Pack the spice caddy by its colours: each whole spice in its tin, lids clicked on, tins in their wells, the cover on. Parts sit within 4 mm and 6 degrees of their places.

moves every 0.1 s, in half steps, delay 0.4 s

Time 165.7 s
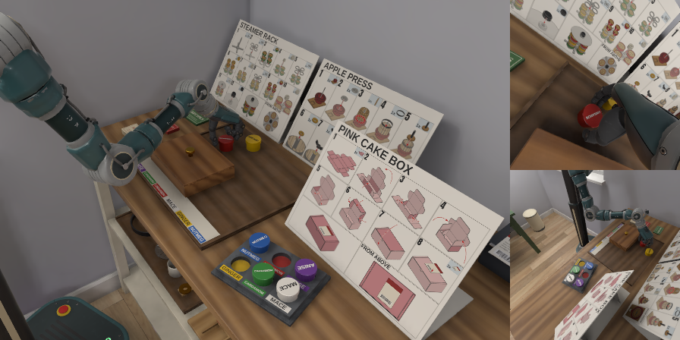C536 R480684550500600500584499554052t515513624i524580625m506580625r490540566l478539559e418647464

Rt501505500i500498500m500498500
Rt501514498i499495499m500495498r500501498l501500498
Rt502523495i499491498m500492497r500500497
R498490500i499490498m500491497r500500497l501500497
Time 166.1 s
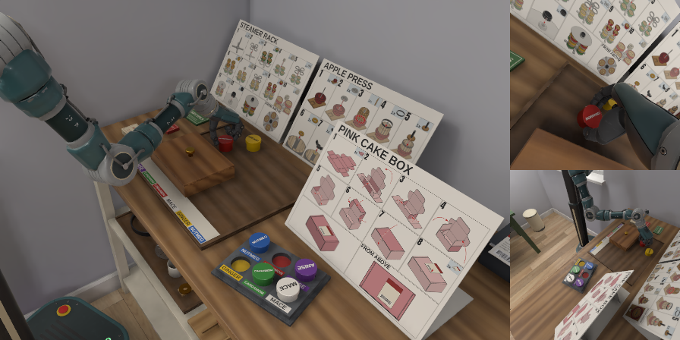C536 R480684550500600500584499554045t515515625i524575625m506575626r490540566l478539559e418647464

R498474500t501522495i499488498m500488497r500500497
R501450486r500500497l501500498
R508430461500502498500r500500497l500500498
R519424429500504498500r500500497l500500498e525494452
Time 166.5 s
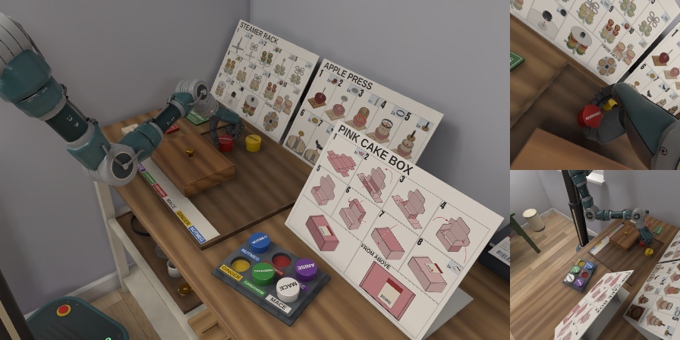C536 R480683550500600500584500554042t515518624i524575625m506575625r490540563l479539557e418647464

R527436404500506500500
R533460387500506502500r500501497l500501498
R534482379498508502500
R534494377498508500500
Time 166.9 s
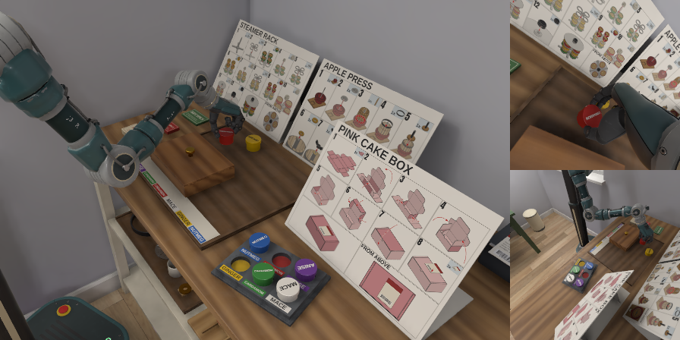C536 R482673546501600501585498553042t515518624i524574625m506575625r490540560l479539555e420646463

R534496377500508500500r499501499l500501499
R536498377500506500500
R536498377500508500500
R536498377498508500500r500502499l500501499
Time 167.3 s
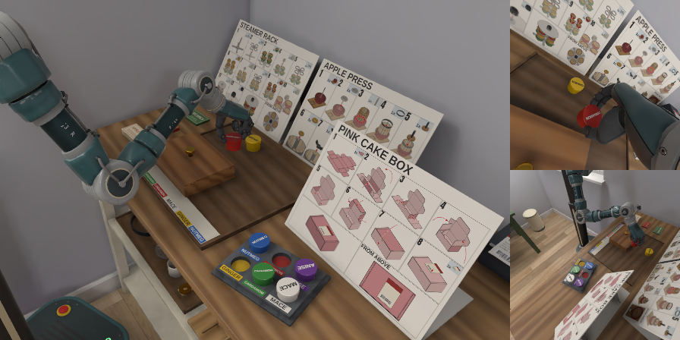C536 R490667520501600501587499548042t515518624i524574625m506575625r490541557l479540552e423646443

R534496377498508500500
R534496377500508500500
R534498377500508500500
R536498377498508500500
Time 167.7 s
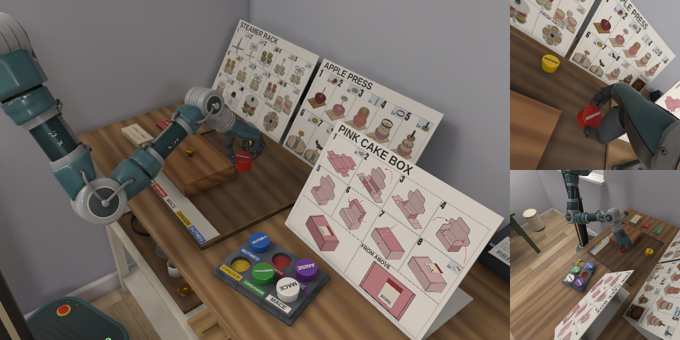C536 R497667498501600501590499544042t515518624i524574625m506575625r490542556l478541552e421644430

R536498377498508498500
R536498377500508498500
R534500377500508500500
R534504379498508500500
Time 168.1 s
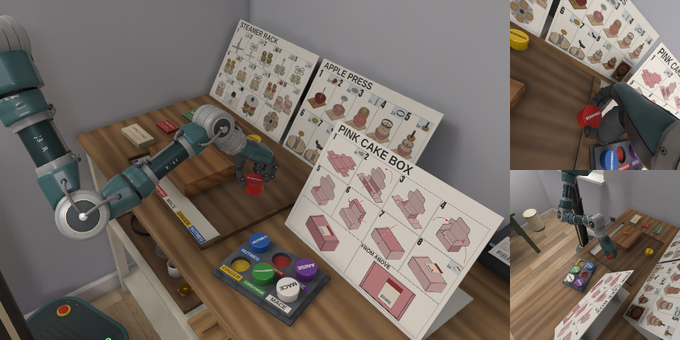C536 R505666470500600500592499539042t515518624i524574625m506575625r490543556l478542551e418640413

R533512385498508500500
R527516404
R519514433500504500500
R509510465
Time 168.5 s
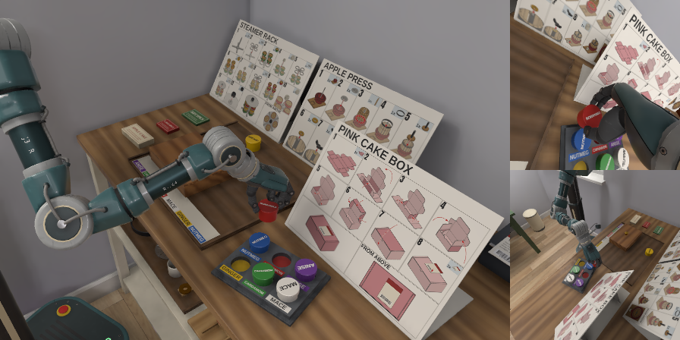C536 R512667448501600501594499535042t515518624i524574625m506575625r490543556l478542551e416636406

R503504488
hold
hold
hold
